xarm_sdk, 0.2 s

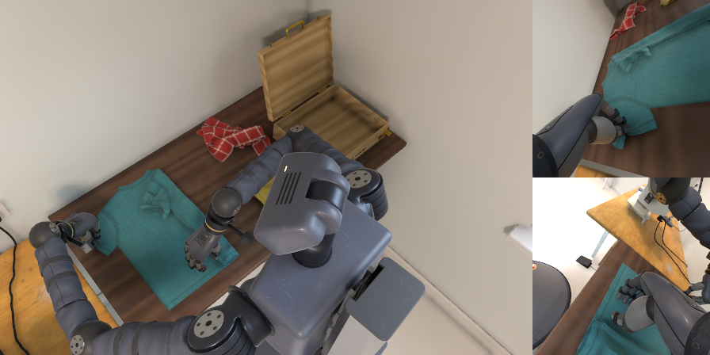R 322 48 66, -1 -10 -99, 10 99 -10, 22, tips 15 28 124, 21 65 125, 4 66 125, -12 66 122, -28 68 109. L 635 222 23, 0 1 -100, -38 92 1, 0, tips 12 -46 124, 22 -51 126, 3 -53 127, -13 -47 122, -28 -49 109. Base. Camera -130 365 1266, 36 -44 -82, -73 -68 4
right.set_servo_cartesian([322.4, 47.9, 66.0, -174.2, -0.3, 174.3])
right.set_gripper_position(194)
right.move_thumb(14.9, 28.4, 124.3)
right.move_index(21.4, 65.1, 125.3)
right.move_middle(4.0, 65.6, 125.3)
right.move_ring(-12.3, 65.6, 121.9)
right.move_little(-27.7, 67.9, 109.2)
left.set_servo_cartesian([634.8, 221.5, 22.8, 179.6, -0.1, -157.4])
left.set_gripper_position(0)
left.move_thumb(12.4, -45.6, 123.9)
left.move_index(21.6, -50.6, 125.8)
left.move_middle(2.8, -53.4, 127.2)
left.move_ring(-12.7, -47.1, 121.7)
left.move_little(-27.7, -48.6, 109.1)
base.move(0.0, 0.0, 0.0)

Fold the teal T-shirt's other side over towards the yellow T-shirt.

right.set_servo_cartesian([326.5, 84.7, 75.1, -176.1, 0.0, 174.4])
right.set_gripper_position(193)
right.move_thumb(14.8, 28.6, 124.3)
right.move_index(21.4, 65.0, 125.3)
right.move_ring(-12.3, 65.4, 122.2)
right.move_little(-27.6, 68.0, 109.2)
left.set_servo_cartesian([635.0, 221.8, 22.7, 179.6, -0.1, -157.4])
left.move_thumb(20.4, -82.7, 101.8)
left.move_index(18.5, -28.1, 114.6)
left.move_middle(4.9, -38.4, 119.4)
left.move_ring(-12.6, -47.8, 121.7)
left.move_little(-27.3, -49.0, 109.1)
